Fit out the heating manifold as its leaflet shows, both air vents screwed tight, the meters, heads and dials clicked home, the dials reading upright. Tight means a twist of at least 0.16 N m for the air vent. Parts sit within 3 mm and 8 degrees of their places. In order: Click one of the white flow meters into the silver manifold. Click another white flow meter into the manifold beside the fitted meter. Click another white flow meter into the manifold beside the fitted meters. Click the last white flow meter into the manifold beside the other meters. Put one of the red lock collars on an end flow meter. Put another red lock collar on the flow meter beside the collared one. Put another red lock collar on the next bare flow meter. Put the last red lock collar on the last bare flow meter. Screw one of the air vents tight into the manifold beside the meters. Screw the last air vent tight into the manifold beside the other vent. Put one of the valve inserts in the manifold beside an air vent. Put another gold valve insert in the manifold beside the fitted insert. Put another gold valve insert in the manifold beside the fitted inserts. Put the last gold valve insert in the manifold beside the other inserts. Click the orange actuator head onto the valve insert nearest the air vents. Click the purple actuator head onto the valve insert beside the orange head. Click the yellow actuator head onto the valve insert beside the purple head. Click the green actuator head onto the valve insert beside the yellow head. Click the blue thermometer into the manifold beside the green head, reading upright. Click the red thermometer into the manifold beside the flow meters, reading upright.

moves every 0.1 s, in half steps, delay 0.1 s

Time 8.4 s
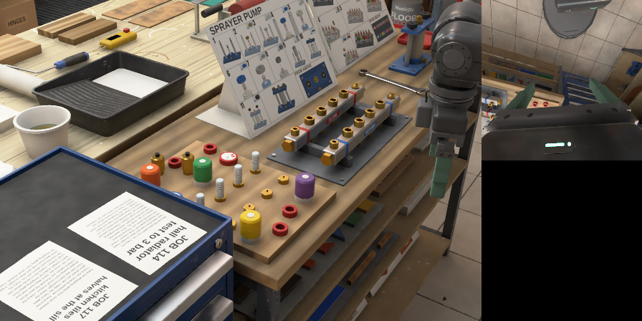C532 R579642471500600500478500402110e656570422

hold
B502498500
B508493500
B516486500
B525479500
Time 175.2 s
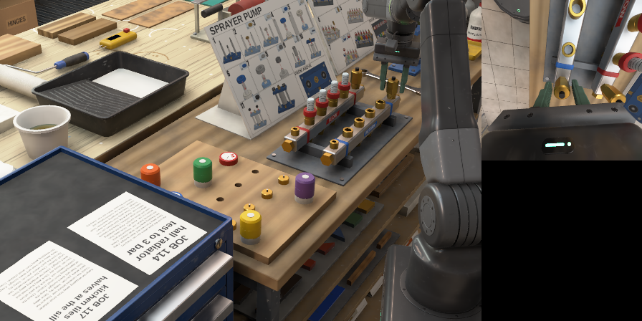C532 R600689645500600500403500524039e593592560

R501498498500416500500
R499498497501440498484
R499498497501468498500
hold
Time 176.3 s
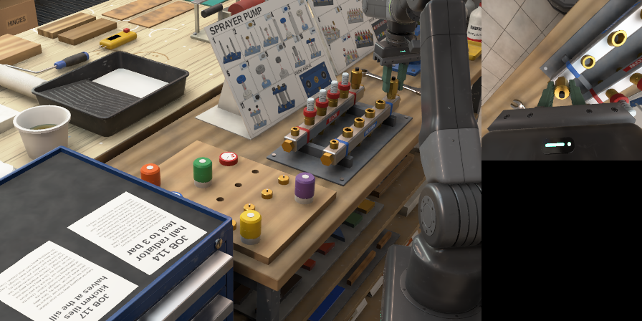C532 R600688645500600500405500468029e593592560

R499500497500546500500
R499500497500572500500
R501500498500592500500
R501500498500600500500
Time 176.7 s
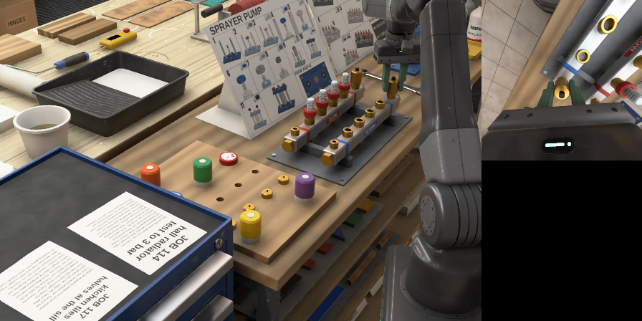C532 R600688645500600500400500499029e593592560

R501500498500602500500
R501500498500602500500
R501500498500602500500
R501500498500602500500
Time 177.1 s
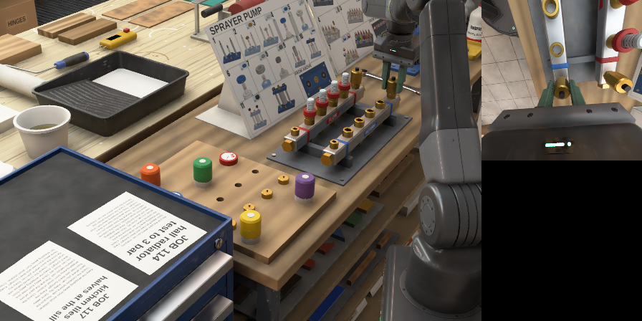C532 R600689645500600500426500568029e593592560

R503500497500602500500
R503500497500604500500
R503500497500600500500
R503500497500582500500
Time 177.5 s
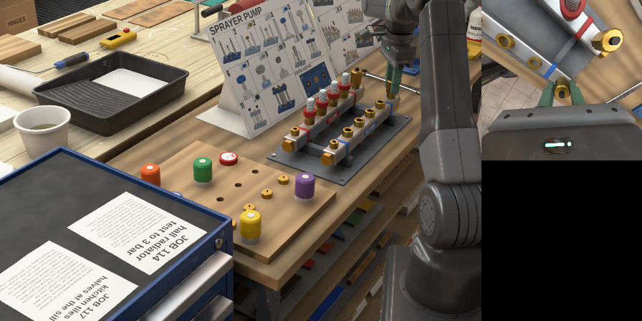C532 R599689645500600500484500599029e593593560

R502500494500560500500
R502500494500540500500
R502500494500528500500
R502500494500524500500
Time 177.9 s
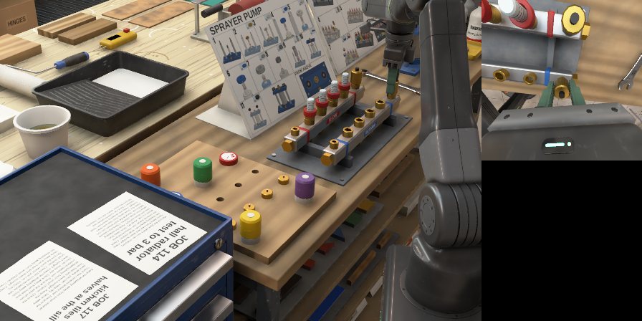C532 R599689645500600500540500592029e593592560

R502500494500522500500
R502500494500516500500
R502500494500512500500
R502500494500510500500
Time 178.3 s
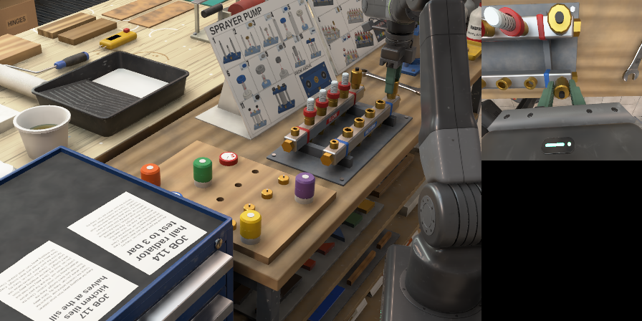C532 R599689645500600500552500586029e593593560

R502500494500508500500
R502500494501508498500
R502500494501508498500
R502500494500508500500
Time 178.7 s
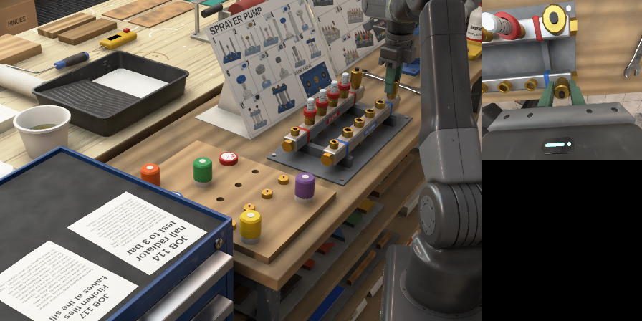C532 R599689645500600500557500582029e593592560

R502500494500510500500
R502500494500510500500
R502500494500510500500
R502500494500510500500
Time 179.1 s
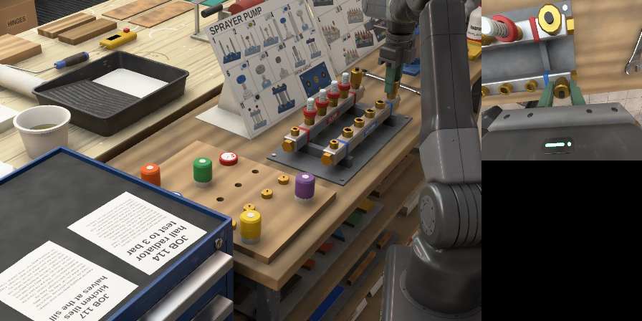C532 R600689645500600500561500579029e593592560

R502500494500510500500
R500500496500508500500
R500500496500508500500
R500500496500510500500
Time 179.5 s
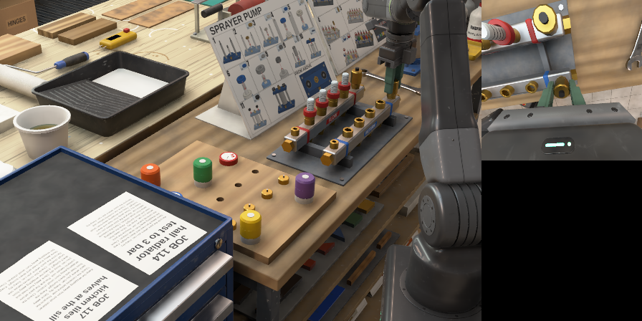C532 R600689645500600500566500575029e593592560

R500500496500510500500
R500500496500508500500
R500500496500508500500
hold
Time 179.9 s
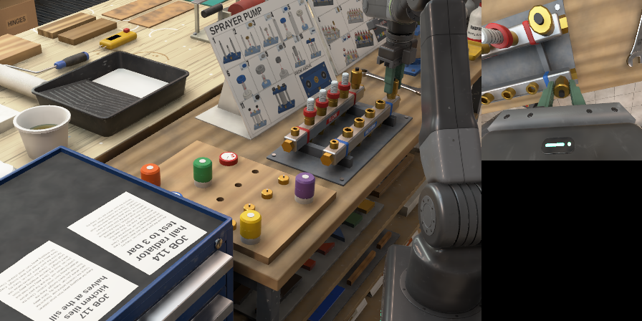C532 R600689645500600500569500572029e593592560

R500500496500502500504
hold
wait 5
R499500497500510500500
R501500498500518500500
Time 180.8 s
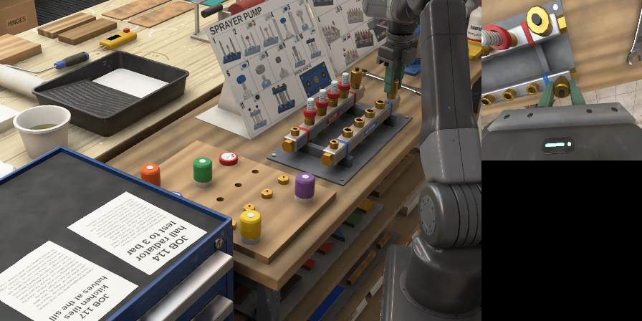C532 R600689645500600500572500570029e593592560

R501500498500522500500
R501500498500522500500
R499500497500524500500
R498500499500524500500
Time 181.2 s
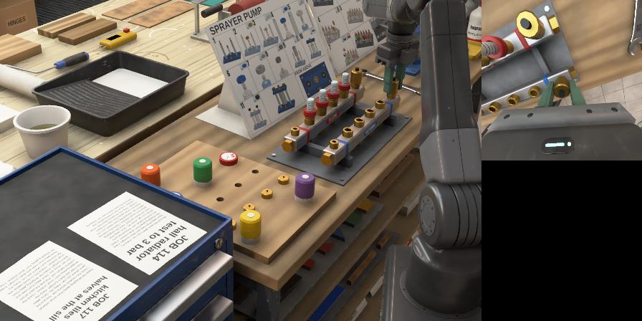C532 R600689645500600500581500559029e593592560

R499500497500518500500
R501500498
hold
hold
R501498498500502500513
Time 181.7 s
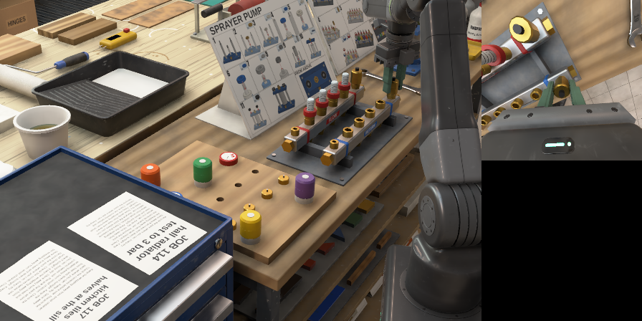C532 R600689645500600500586500552029e593592560

hold
hold
hold
hold
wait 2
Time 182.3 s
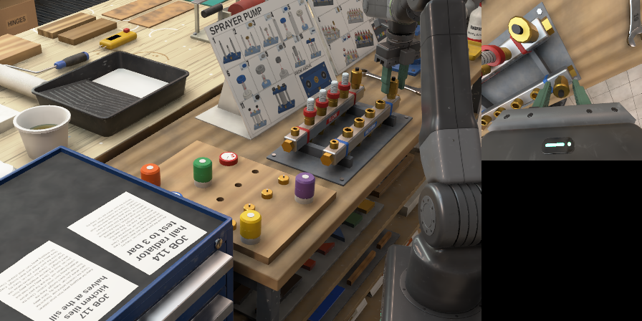C532 R600689645500600500586500551042e593592560

hold
R499482497
R499462497
R499438497
R498426495500498500497
R489434485500484500500
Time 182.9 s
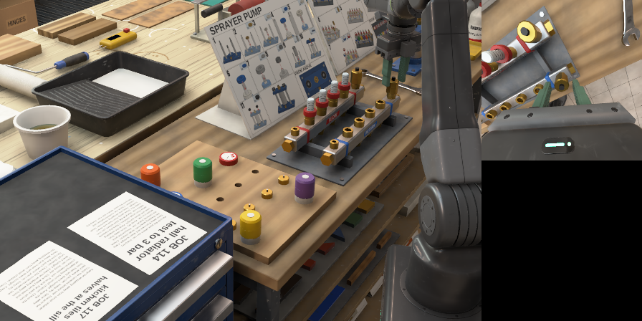C532 R600681645500600500586500551042e593591558

R477452473500468500500
R468472463500456500500
R464486457500448500500
R461496453500442500500
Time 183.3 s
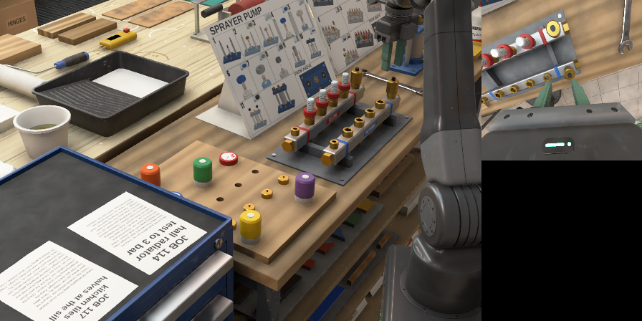C532 R596671641500600500577500564039e592586550

R461500453500438500500
R460504455500432500500
R462506456498428499500
R463504454498424499500
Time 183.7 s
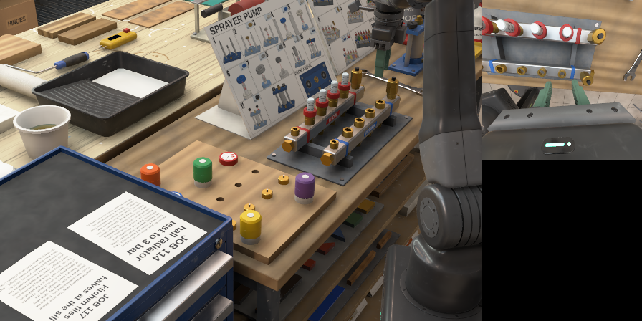C532 R588670632500600501542500591039e590582542

R463504454500422500500
R461504453500420500500
R461506453500416500500
R463506454500412500500
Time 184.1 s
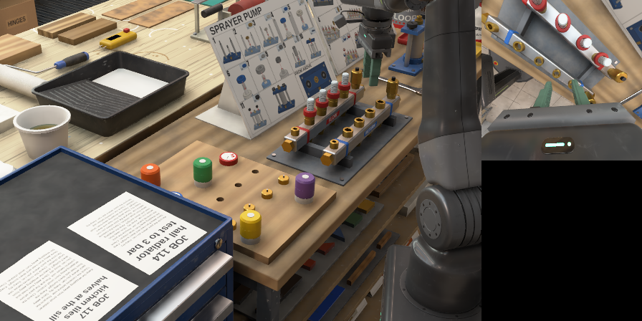C532 R579672621500600500478500598039e588579535

R463504454500410500500
R460504455499410502500
R460504455498408499500
R463506454498406499500
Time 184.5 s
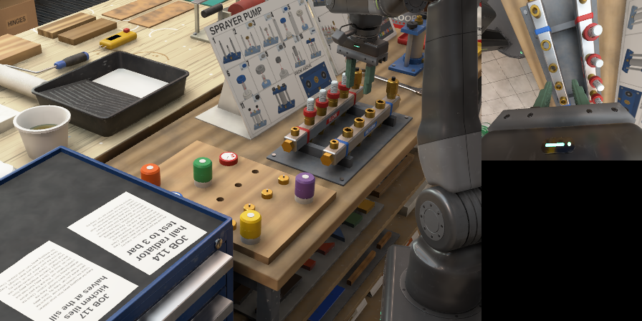C532 R570673612500600501422500563039e587577528

R463506454500406500500
R463504454500406500500
R461504453500406500500
R461506453499406502500
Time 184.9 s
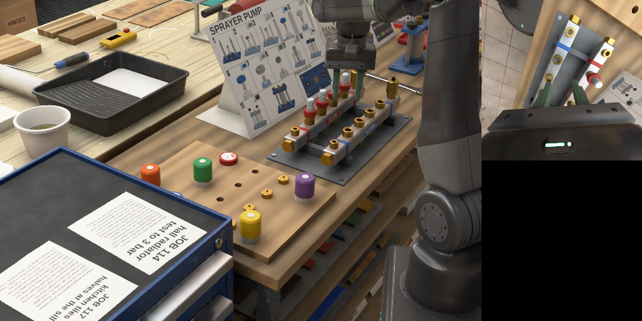C532 R562675602500600500400500498039e586575522

R463506454500406500500
R463506454500408500500
R461504453498410499500
R460504455500410500500
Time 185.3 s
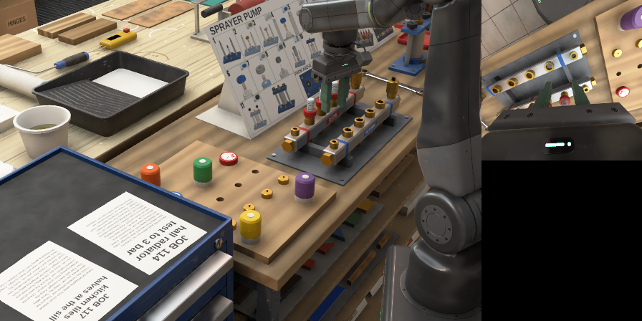C532 R554676593500600501425500434039e585574517

R462506456500412500500
R463506454500416500500
R463504454500418500500
R463504454500422500500
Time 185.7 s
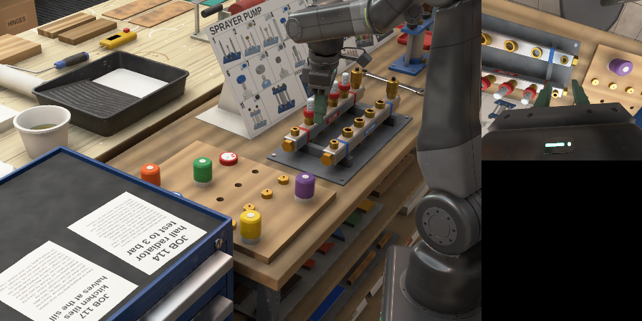C532 R545678583500600501481501402039e585573513

R462506456498426499500
R463506454498428499500
R463506454499432502500
R463508454499438502500
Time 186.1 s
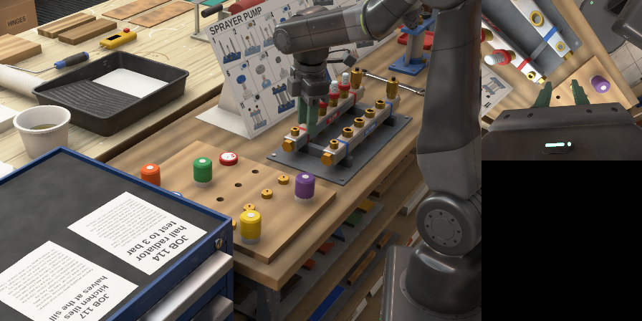C532 R537679574501600500537500407039e584573510

R462512456500442500500
R463518459500448500500
R468524463499456502500
R480530474499472502500
